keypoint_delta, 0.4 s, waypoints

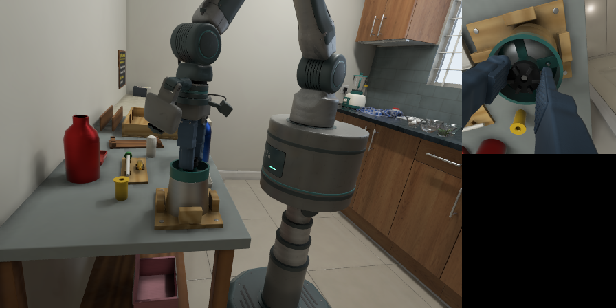R -72 218 579, 0 100 0, -28 0 -96, 34. Base. Camera 1171, 4 31 95, 99 -12 0

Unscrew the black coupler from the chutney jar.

R514499503457501487547501513 B500499500
